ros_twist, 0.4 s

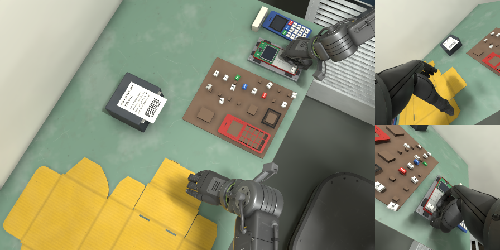R 466 -257 823, -9 2 -100, 99 -6 -9, 5, tips 14 27 91, 15 52 92, 6 37 58, -8 34 52, -18 34 46. L 484 176 1011, 0 0 -100, -100 0 0, 81, tips 13 10 103, 18 -89 104, 3 -90 105, -11 -90 102, -24 -88 86. Camera 378 309 2010, 22 -22 -95, -88 -47 -9

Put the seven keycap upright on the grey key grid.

right_twist: {linear: {x: -0.001, y: -0.001, z: 0.011}, angular: {x: 0.00, y: 0.00, z: 0.00}}
right_gripper: {position: 0.005}
right_thumb: {thumb_x: 0.000, thumb_y: 0.000, thumb_z: 0.000}
right_index: {index_x: 0.000, index_y: 0.000, index_z: 0.000}
right_middle: {middle_x: -0.002, middle_y: 0.000, middle_z: 0.007}
right_ring: {ring_x: 0.000, ring_y: 0.000, ring_z: 0.003}
right_little: {little_x: 0.000, little_y: 0.000, little_z: 0.003}
left_twist: {linear: {x: 0.000, y: 0.000, z: 0.000}, angular: {x: 0.00, y: 0.00, z: 0.00}}
left_gripper: {position: 0.081}
left_thumb: {thumb_x: 0.000, thumb_y: 0.000, thumb_z: 0.000}
left_index: {index_x: 0.000, index_y: 0.000, index_z: 0.000}
left_middle: {middle_x: 0.000, middle_y: 0.000, middle_z: 0.000}
left_ring: {ring_x: 0.000, ring_y: 0.000, ring_z: 0.000}
left_little: {little_x: 0.000, little_y: 0.000, little_z: 0.000}
